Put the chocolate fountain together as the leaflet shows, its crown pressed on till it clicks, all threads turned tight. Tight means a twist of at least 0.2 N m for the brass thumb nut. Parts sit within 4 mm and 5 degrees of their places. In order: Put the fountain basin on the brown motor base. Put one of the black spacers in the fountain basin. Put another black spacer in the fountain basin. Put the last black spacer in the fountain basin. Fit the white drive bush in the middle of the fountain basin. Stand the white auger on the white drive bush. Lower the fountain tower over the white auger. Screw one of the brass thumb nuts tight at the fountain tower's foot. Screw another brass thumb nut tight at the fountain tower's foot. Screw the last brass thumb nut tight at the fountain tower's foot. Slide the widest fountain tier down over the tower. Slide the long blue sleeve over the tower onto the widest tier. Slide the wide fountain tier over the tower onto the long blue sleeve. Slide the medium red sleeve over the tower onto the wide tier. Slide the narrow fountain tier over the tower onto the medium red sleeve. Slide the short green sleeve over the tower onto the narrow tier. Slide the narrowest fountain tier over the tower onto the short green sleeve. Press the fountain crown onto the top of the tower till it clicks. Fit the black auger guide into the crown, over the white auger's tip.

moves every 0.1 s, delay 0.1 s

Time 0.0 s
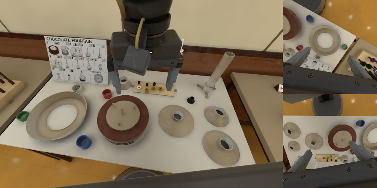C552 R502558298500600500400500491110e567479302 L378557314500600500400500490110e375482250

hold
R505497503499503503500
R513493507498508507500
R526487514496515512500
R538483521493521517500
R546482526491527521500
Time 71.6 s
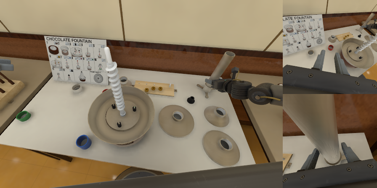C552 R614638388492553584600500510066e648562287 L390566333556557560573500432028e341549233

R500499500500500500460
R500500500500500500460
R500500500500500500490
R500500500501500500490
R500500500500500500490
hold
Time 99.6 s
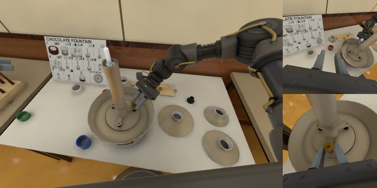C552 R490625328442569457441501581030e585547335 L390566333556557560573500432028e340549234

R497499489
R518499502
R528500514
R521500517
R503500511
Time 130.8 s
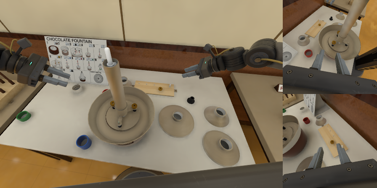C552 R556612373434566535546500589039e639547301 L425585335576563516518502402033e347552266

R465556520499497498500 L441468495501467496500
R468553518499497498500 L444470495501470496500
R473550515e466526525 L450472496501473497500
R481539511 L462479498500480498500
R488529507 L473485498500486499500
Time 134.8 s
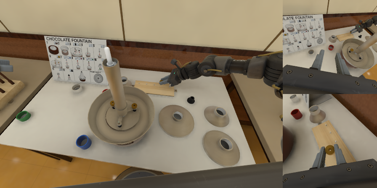C552 R532640386435569530541500591026e614562323 L390566332555557561575500433033e341549232

B484500484
B467501468
R503497497 L503497496 B454502453
B446503446
R503498497 B448502449
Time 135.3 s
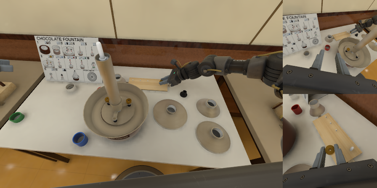C552 R532641385435570529541500591026e615562322 L390566332555557561575499433033e341549231

B456502459
B470501472
R497501503 B487500487
R497501503 L498501502
R498502503 L498502503
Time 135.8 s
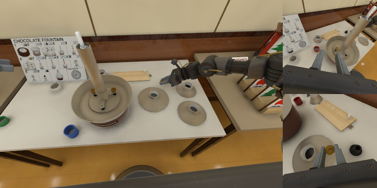C552 R532640386434569530541500591026e614562324 L390565332555557561575500433033e340549233

hold
hold
hold
hold
hold
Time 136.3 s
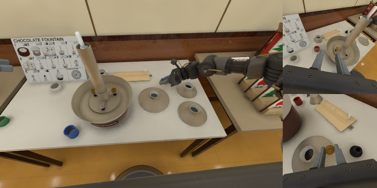C552 R532640386434569530541500591026e614562323 L390565332555557561575500433033e340549232

hold
hold
R499498498
R493492494500499500500
R484484489500498500500
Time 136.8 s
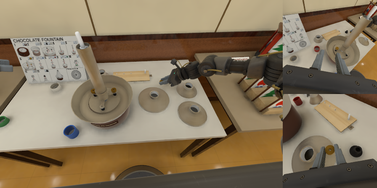C552 R532640385435569530541500591026e614562323 L390566332555557561575500433033e340549232

R472473481500497500500
R463466473500497500500
R457463466500496500500
R454466461500496500500
R453469458500495500500
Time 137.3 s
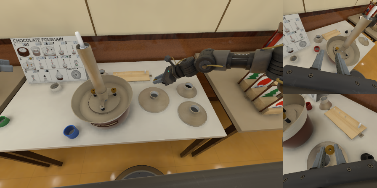C552 R518628375433570527538500593026e613555324 L390566332555557561575500433033e341549232

R453474455500495500500e478481511
R453478453500496500500
R452482451499496500500
R451485450499496501500
R452489450500496500500
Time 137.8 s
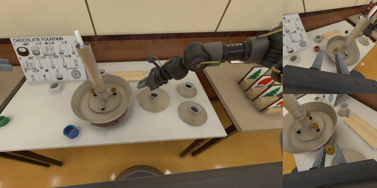C552 R493614351432570522530500595026e598546331 L390565332555557561575500433033e341549232

R452492451500495500500
R450493453500495500500e444492513
R450499461500495500500e443494510
R452504472500496501500e445500507
R462510487e458508504
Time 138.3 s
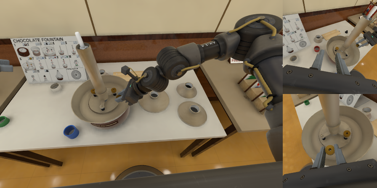C552 R471612331430570517524500597026e577544336 L390566332555557561575500433033e341549232

R474510498e473510502
R487507502500500500500e486509501
R496503501e496503500
hold
hold
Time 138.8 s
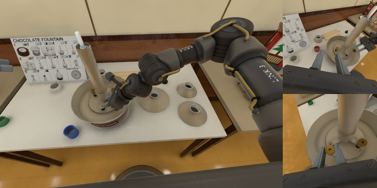C552 R459616328430569515522500598026e565547337 L390566332555557561575500433033e341549232

hold
hold
R492500502
R483501504
R477503506
R478505506
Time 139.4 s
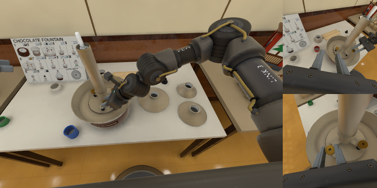C552 R455616329430569516522500598026e560548337 L390566332555557561575500433033e340549232

R485508503
R494510501
R499511500
R501510500
R500510500
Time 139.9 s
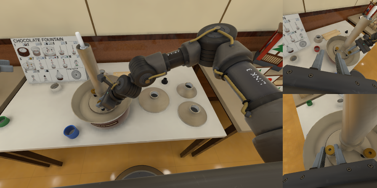C552 R450620330430569516522500598026e556551337 L390566332555557561575500433033e341549232

R500509500
R500506500
hold
hold
hold
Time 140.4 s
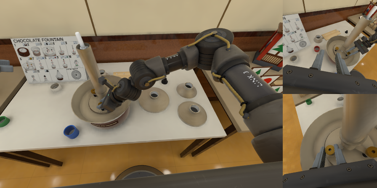C552 R450623330430569516522500598026e556554337 L390566332555557561575500433033e341549232

R500500500
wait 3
R500500500500500500510
R500500500500500500503
R503501501
R510502503
R508503505
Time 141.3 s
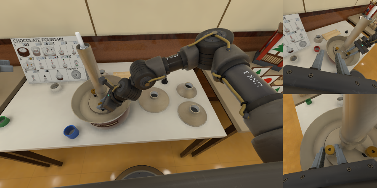C552 R451624330430569515521500598029e558554337 L390566332555557561575500433033e341549232

R491503509
R478502509
R478501502
R494501494
R517500488
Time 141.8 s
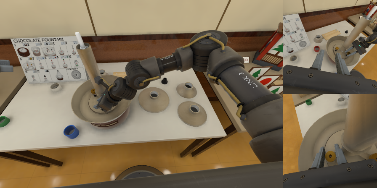C552 R446624330430570515522500598029e553555336 L390566332555557561575500433033e341549231

R530499491
R526499499
R507499507
R482500512
R470500510e473497498
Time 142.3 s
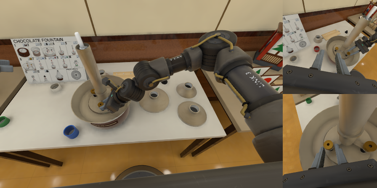C552 R451624331429569515521500598030e557556337 L390566332555557561575500433033e340549232

R476500503
R495500494
R518500488
R530499491
R524499499
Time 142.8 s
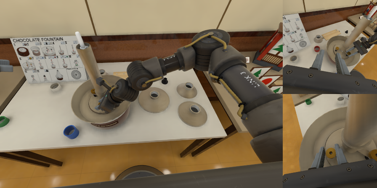C552 R450624329430569516522500598029e554555336 L390566332555557561575500433033e341549231

R505499507
R482501513
R471501510
R476501502
R495500494
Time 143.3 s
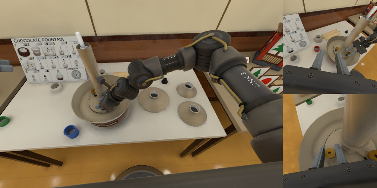C552 R447624332430570515521501598029e555555337 L390566332555557561575500433033e341549232

R518500489
R530499491
R525499499e523497502
R506499507e506496500
R482500513
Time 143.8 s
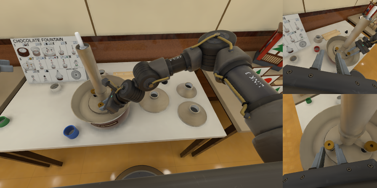C552 R453624330429569516522500598029e559556337 L390566332555557561575500433033e340549232

R470501510
R475500503
R495500494
R519500488
R530499491
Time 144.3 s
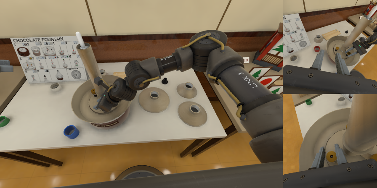C552 R447625330430569516522500598030e553555336 L390566332555557561575500433033e341549231

R524499499
R505499507
R482500513
R470500510
R476500503
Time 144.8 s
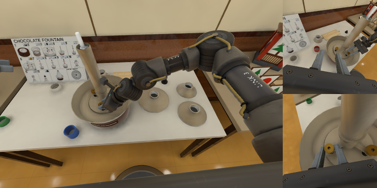C552 R449624331429569514521501598030e558556337 L390566332555557561575500433033e340549232

R495500494
R518500488e512495502
R530499491e525496503
R525499499e523497502
R506499507
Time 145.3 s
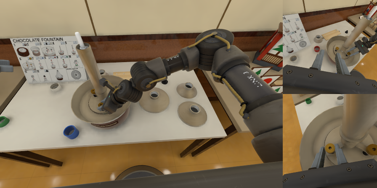C552 R453624329430569516522500598029e557555337 L390566332555557561575500433033e341549231

R482500512
R470501510
R476501503
R495501494
R519500488
